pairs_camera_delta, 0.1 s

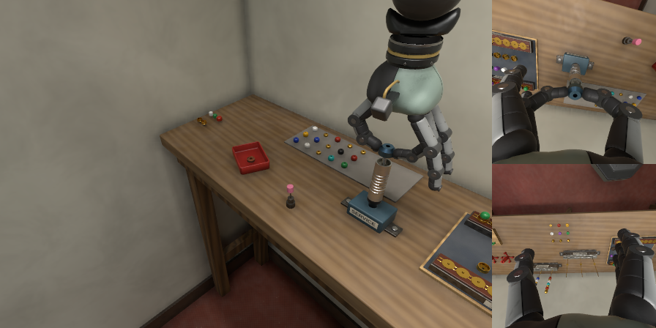R 435 173 30, 7 79 61, -67 -42 61, 126, tips 0 -75 145, 23 74 147, 0 74 147, -23 74 147. L 221 -16 477, 8 79 61, -72 -37 58, 18, tips 0 20 129, 23 -78 145, 0 -15 131, -23 -78 145. Base. Camera 442, -7 -79 -61

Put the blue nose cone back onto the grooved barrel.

R: position x=+0 y=+0 z=+0 | L: position x=+0 y=+4 z=+3 grip=-15 thumb thumb_x=+0 thumb_y=-7 thumb_z=-3 index index_x=+0 index_y=-1 index_z=+0 middle middle_x=+0 middle_y=+12 middle_z=-6 ring ring_x=+0 ring_y=+0 ring_z=+0 | base forward=+0 left=+0 turn_left=+0.0
